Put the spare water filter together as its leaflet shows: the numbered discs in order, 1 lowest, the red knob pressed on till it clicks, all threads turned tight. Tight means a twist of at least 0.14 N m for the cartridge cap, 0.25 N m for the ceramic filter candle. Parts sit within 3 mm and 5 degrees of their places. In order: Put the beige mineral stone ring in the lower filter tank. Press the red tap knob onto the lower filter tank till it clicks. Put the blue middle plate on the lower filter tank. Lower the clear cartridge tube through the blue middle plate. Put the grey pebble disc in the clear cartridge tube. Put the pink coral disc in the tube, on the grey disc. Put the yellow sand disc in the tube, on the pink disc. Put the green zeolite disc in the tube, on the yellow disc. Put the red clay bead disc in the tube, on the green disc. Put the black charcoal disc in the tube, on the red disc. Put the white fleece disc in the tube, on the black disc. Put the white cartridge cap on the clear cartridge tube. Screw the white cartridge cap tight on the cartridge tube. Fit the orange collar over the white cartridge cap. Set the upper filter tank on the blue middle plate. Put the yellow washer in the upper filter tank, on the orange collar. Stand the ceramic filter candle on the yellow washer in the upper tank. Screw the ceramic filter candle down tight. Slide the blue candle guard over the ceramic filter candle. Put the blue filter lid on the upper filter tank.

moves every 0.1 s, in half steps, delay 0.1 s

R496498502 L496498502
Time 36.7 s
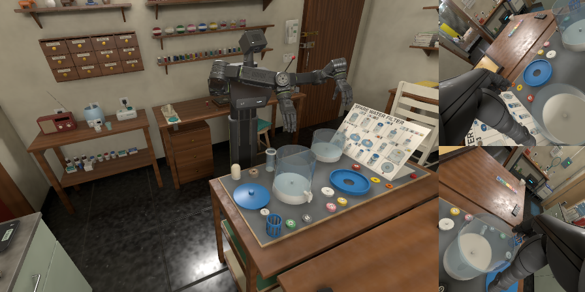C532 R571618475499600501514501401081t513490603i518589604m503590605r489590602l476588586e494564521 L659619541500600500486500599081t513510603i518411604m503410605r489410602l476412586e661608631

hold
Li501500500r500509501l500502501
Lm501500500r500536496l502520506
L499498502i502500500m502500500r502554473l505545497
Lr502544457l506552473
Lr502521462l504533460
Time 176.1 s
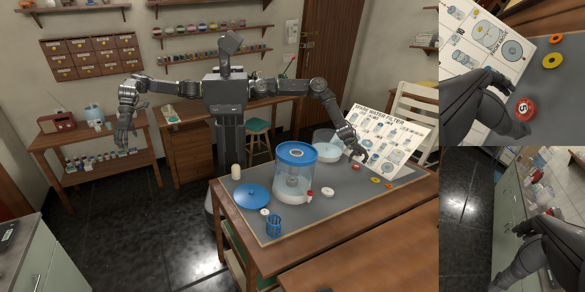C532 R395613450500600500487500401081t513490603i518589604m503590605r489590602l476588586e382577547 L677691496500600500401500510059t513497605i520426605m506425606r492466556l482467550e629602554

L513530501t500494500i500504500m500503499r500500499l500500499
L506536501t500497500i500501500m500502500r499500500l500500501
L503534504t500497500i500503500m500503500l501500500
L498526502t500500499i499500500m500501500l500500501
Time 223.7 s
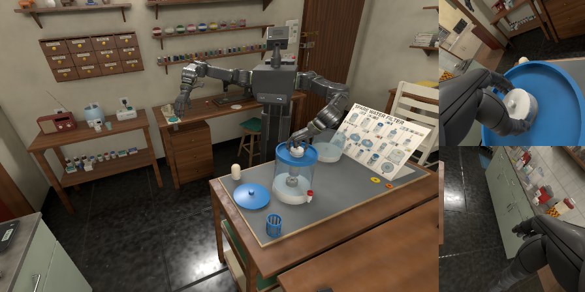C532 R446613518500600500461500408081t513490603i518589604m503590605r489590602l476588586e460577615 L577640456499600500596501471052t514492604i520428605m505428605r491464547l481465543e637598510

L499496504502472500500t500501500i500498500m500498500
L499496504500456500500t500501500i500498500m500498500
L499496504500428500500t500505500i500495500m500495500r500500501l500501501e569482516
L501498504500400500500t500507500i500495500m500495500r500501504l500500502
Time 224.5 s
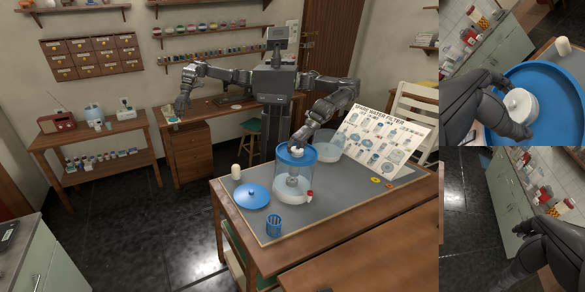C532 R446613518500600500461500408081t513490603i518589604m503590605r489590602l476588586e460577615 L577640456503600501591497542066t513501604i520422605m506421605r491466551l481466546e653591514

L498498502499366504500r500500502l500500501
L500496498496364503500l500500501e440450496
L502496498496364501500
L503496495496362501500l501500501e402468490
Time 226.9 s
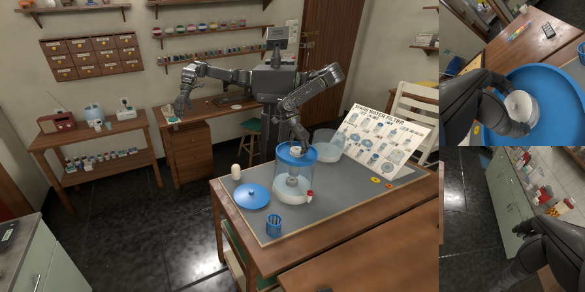C532 R446613518500600500461500408081t513490603i518589604m503590605r489590602l476588586e460577615 L577640455500600500446500584051t512495605i520431605m505431605r491466553l482467548e628574514

L502504502500516500500r500500498
L502506502500530500500r500500498l500500498
L502508502500544500500e531498502
L500510502500572500500m500517496r500500498l500500498e555504501
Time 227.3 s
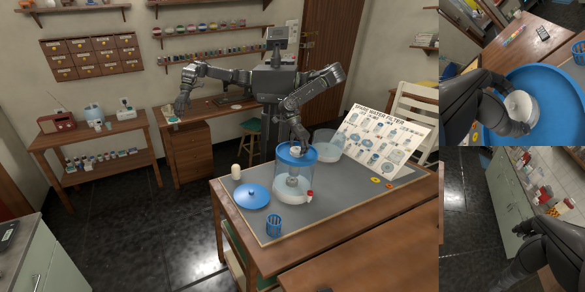C532 R446613518500600500461500408081t513490603i518589604m503590605r489590602l476588586e460577615 L577640455500600500454500589051t513495605i520432605m504432605r491466551l482467546e629574514

L500510502500600500500e586522501
L498508502500620500500
L498508502500630500500t502464493r500499498l500499499
L498508502500634500500
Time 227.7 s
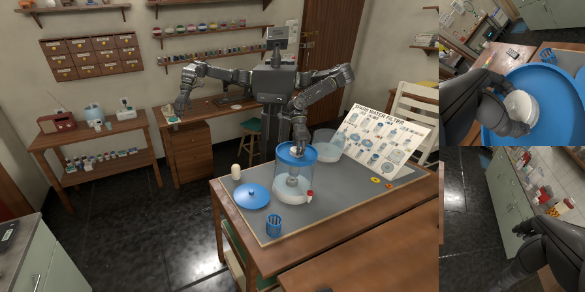C532 R446613518500600499461499408081t513490603i518589604m503590605r489590602l476588586e460577615 L577640455500600501505499600051t513495604i520432605m504432605r492466549l482467544e641576515

L499508504500636502500
L499508504498636502500
L501508504498636502500
L502508502498636502500
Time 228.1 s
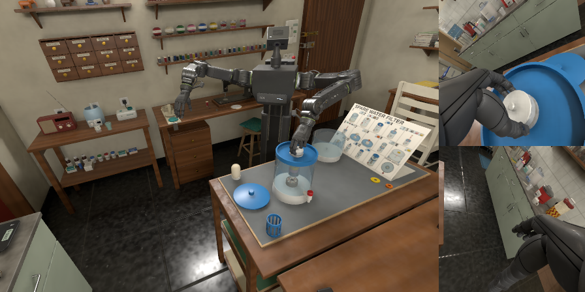C532 R446613518500600500461500408081t513490603i518589604m503590605r489590602l476588586e460577615 L576640456502600501571498570051t511495604i520432605m504432605r492465548l482466544e652583515

L500508502499636504500e455568479
L501508504501638504500e417554474
L501508506501632506500e391538476
L501508506501598506500
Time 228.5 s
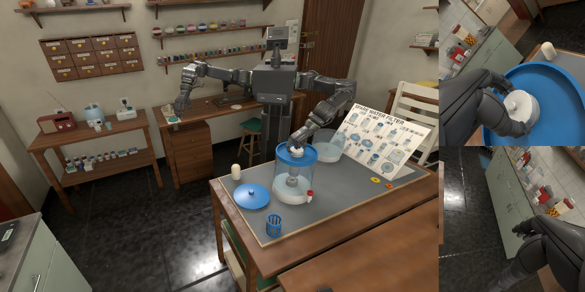C532 R446613518500600499461499408081t513490603i518589604m503590605r489590602l476588586e460577615 L576640456502600500600498504051t513495605i520432605m504432605r492465548l482466544e647594512

hold
hold
hold
hold
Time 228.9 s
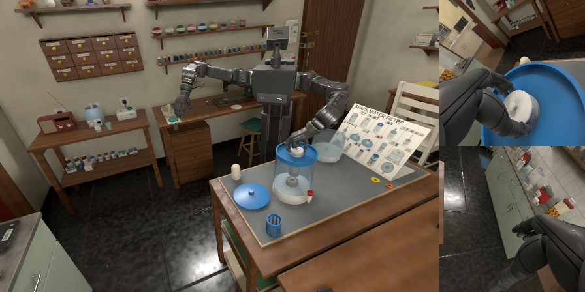C532 R446613518500600500461500408081t513490603i518589604m503590605r489590602l476588586e460577615 L576640456500600500596500472051t513496605i520432605m504433605r492465548l482466544e637596510

hold
L500502502502502498500t501472496i499514498m501512497r500499499l500499499
L500498502502500498500t500490500i500505500m500504500l500499500
L502496502502492498500t500501500i500499500m500499500r500501500l500500501
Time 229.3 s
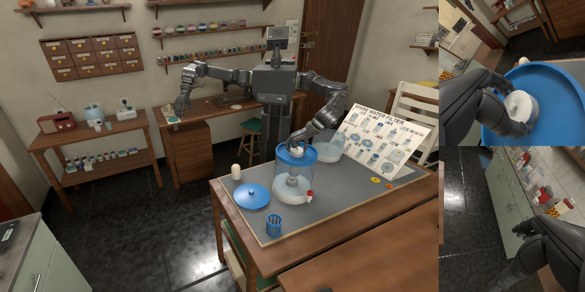C532 R446613518500600500461500408081t513490603i518589604m503590605r489590602l476588586e460577615 L576640456500600500596500471051t512496604i520432605m505432605r492465548l482465543e636596510

L503498504500484500500t500501500r500501501l500501501
L505498503500472500500t500501500i500498500m500498500
L505498503500456500500t500501500i500498500m500498500
L505498503500428500500t501504500i500493500m500493500r500500501
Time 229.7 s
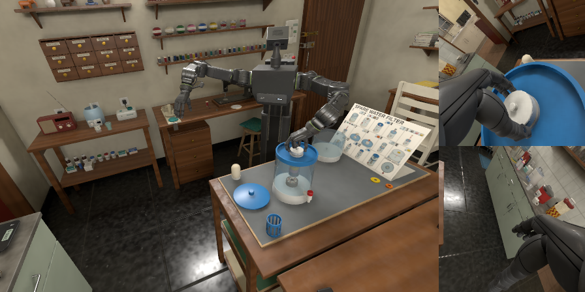C532 R446613518500600500461500408081t513490603i518589604m503590605r489590602l476588586e460577615 L576640456501600501598499481056t512499604i520430605m505430605r492466548l481466544e638596510

L504498501500400500500t500503500i499493500m500492500r500500503l501501502e578462523
L502498502498382502500t500499500m500494500l501502503
L501498504499372504500i500498500m500498500l501501504
L499498504499370504500r500499503
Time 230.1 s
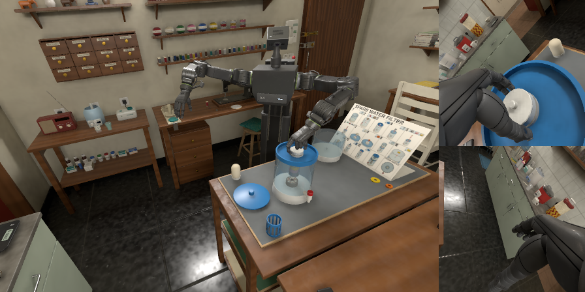C532 R446613518500600500461500408081t513490603i518589604m503590605r489590602l476588586e460577615 L577640456503600501594497534065t512501604i520423605m505422605r492466551l482468546e650591513

L499498504499368504500l500500502e490436512
L500496500499368504500r500500503
L502496498496366503500l500500501e450472494
L501496496496364503500l500500501
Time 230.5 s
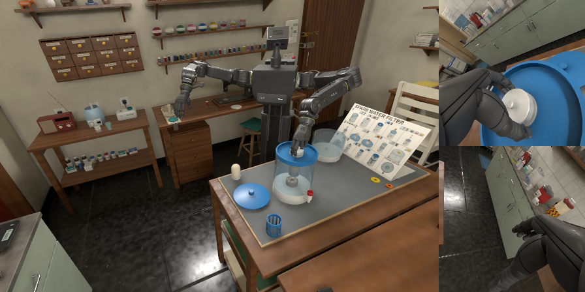C532 R446613518500600500461500408081t513490603i518589604m503590605r489590602l476588586e460577615 L577640456501600503549497587064t512499604i520423605m505423605r492465554l482468549e651580516

L501496496496364501500
L503496495496362501500r500501501e389484488
L504496499498370498500e377476497
L502496502498404498500
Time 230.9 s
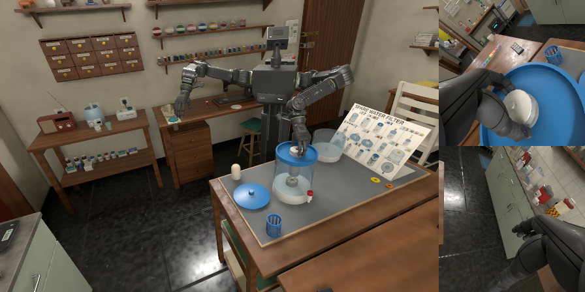C532 R446613518500600500461500408081t513490603i518589604m503590605r489590602l476588586e460577615 L577640455498600501477498597064t512499604i520423605m505423605r492466555l482468550e640577514

hold
hold
hold
hold
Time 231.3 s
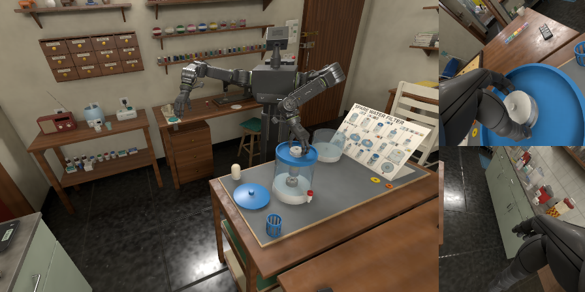C532 R446613518500600500461500408081t513490603i518589604m503590605r489590602l476588586e460577615 L577640455499600500448500585064t512499604i520423605m505423605r492467556l482468550e628575514

hold
hold
L502498502
Lt500494500i500506500m501505500
hold
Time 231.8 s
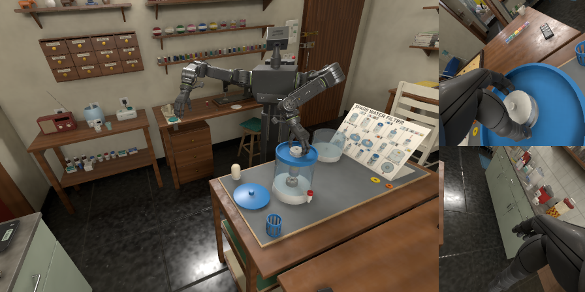C532 R446613518500600500461500408081t513490603i518589604m503590605r489590602l476588586e460577615 L577640455499600500447499585064t512499604i520423605m505423605r492467556l482468550e628575514

Li500506500m500505500
Lt500501500i500506500m500505500
Lt500501500i500506500m500505500
Li499500500m500505500
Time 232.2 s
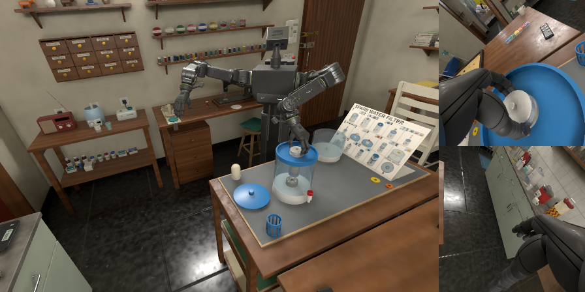C532 R446613518500600500461500408081t513490603i518589604m503590605r489590602l476588586e460577615 L577640455499600500447499585055t513496604i520429605m505428605r492467556l482468550e628575514

Lt501485500i499504500m500504499r500500499
Lt502470497i499510499m500509498r500500498l501499498
Lt503460492i499517497m499514496r500500497
Lt502463492m499516496
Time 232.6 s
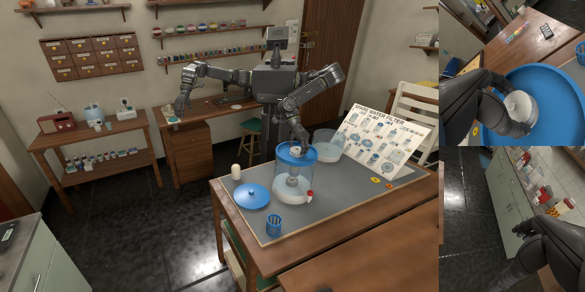C532 R446613518500600500461500408081t513490603i518589604m503590605r489590602l476588586e460577615 L577640455499600500447499585052t513495605i520431605m505430605r492466554l482467549e628575514

L502500502500504500500i498519497m500517496r500500498l500500498
L504504501500510500500r500500498
L504506501500522500500r500500498l500500498
L502508502500534500500e522500499
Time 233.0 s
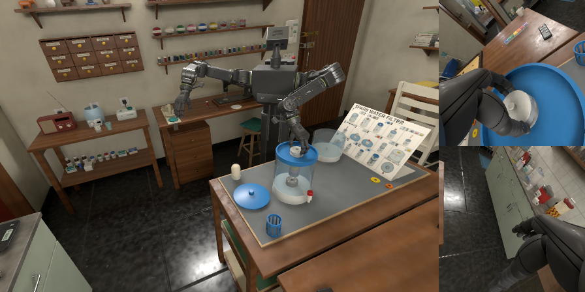C532 R446613518500600500461500408081t513490603i518589604m503590605r489590602l476588586e460577615 L577640455499600500450499586051t513494605i520431605m505430605r492467552l482467546e628575514

L502510502500556500500r500500498l500499498e541498502
L502510502500586500500e573516499
L500510502500612500500e594530501
L500510502500626500500r500499498l500499498e599538504
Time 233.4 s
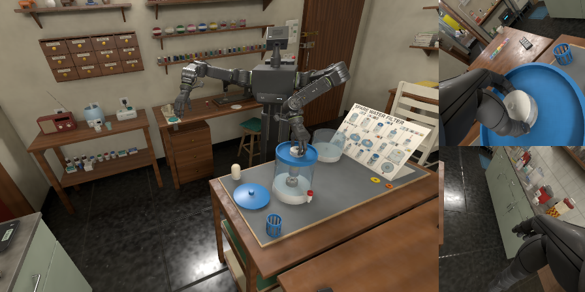C532 R446613518500600499461499408081t513490603i518589604m503590605r489590602l476588586e460577615 L576640455499600501481499598051t513494605i520431605m505430605r492467550l482466544e635574514

L501508504500632500500e587544505
L501508504500634500500e570548504
L501508504498634502500e553558499
L502508502498634502500i499519497m499518496r499499499
